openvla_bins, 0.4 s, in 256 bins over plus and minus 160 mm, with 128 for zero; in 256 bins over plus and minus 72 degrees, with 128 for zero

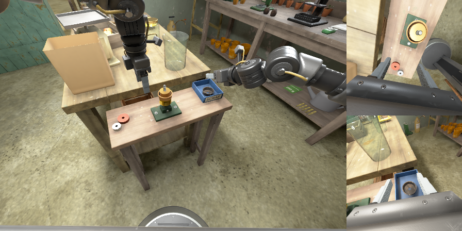R 196 -190 644, -28 -27 92, 94 -25 22, 66. L -116 -120 528, 0 65 76, 46 67 -58, 71. Camera 500, 0 -66 -76

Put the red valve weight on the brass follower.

128 128 128 128 128 128 153 58 169 147 128 123 122 164
